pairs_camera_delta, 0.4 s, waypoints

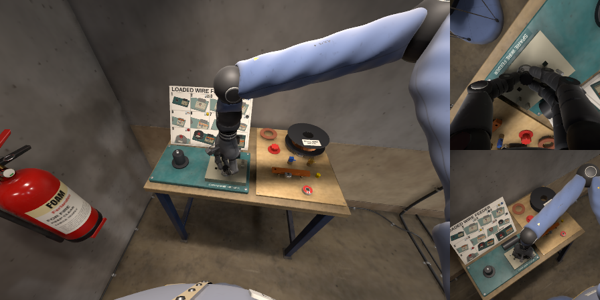R 4 73 686, -3 68 73, -51 -64 58, 15, tips 0 -20 176, 15 17 178, -15 18 178. Camera 613, 0 -71 -71

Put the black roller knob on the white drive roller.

position x=+1 y=-1 z=+1 rotation rx=+0.5 ry=+1.9 rz=+2.3 grip=+9 thumb thumb_x=+0 thumb_y=-4 thumb_z=+0 index index_x=+0 index_y=+6 index_z=+0 middle middle_x=+0 middle_y=+5 middle_z=+0
